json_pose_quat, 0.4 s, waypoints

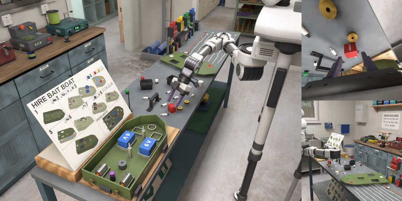R 568 149 54, 26 42 -87, -85 53 0, 58. Base. Camera 149 1178 790, 39 -74 -55, -89 -46 -2
{"arm": {"position": [0.568, 0.149, 0.054], "rotation": [0.225, -0.468, 0.846, 0.124], "gripper": 0.058}, "base": [0.000, 0.000, 0.000]}

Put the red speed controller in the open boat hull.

{"arm": {"position": [0.567, 0.149, 0.024]}}
